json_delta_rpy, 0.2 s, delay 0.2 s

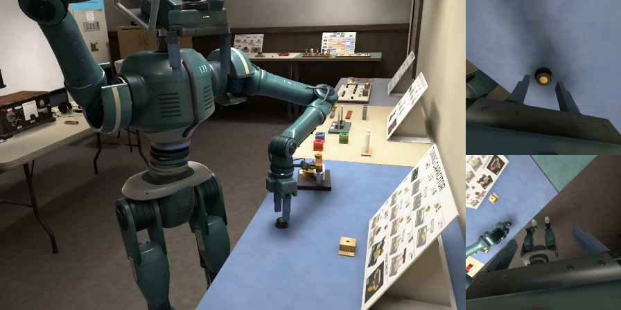R 393 -137 510, 0 0 -100, 0 -100 0, 110. L 317 176 44, 0 -1 -100, 91 -40 0, 52. Base. Camera 1083 -634 631, -73 60 -34, 65 76 -4

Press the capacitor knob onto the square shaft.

{"left": {"position": {"x": 0.0, "y": 0.1, "z": -10.8}}}
